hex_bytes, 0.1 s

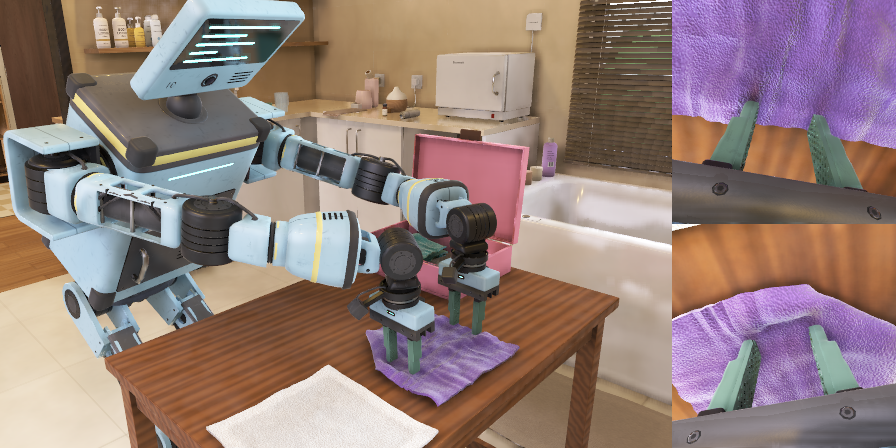R 104 545 879, 5 100 6, -65 -1 76, 43. L 242 541 1003, -1 100 0, -65 -1 76, 44. Base. Camera 1287, -1 31 95, 100 3 0

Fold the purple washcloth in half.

7FC8018038008008009C28008008008008008009AB800800800
